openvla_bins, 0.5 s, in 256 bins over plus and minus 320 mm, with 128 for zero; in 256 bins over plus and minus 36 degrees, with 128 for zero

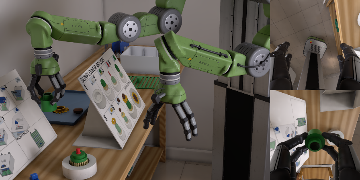R -294 31 1521, 3 94 35, 96 7 -26, 34, tips 19 -25 145, 18 25 146, -18 24 145, -18 -25 145. L 105 116 1351, 3 94 34, -81 -18 56, 126, tips 18 74 147, 18 -74 147, -18 -74 147, -18 74 147. Base. Camera 757, -3 -94 -34

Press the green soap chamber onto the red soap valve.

156 155 107 127 128 127 38 128 128 128 128 128 128 128 128 128 128 128 128 128 128 128 128 128 128 255 128 128 128 128 128 128 128 128 128 128 128 128 128 128 128
